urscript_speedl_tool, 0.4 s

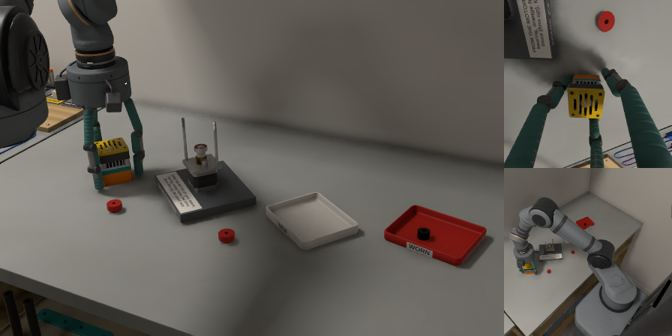R -264 517 1015, 1 100 0, -37 0 -93, 74. Base. Camera 535, -1 46 89, 100 3 0

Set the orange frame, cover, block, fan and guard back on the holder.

speedl(in_tool([0.000, 0.000, 0.000, 0.00, 0.00, 0.00]), a=5)
rq_move(151)
set_base([0.000, 0.000, 0.000])
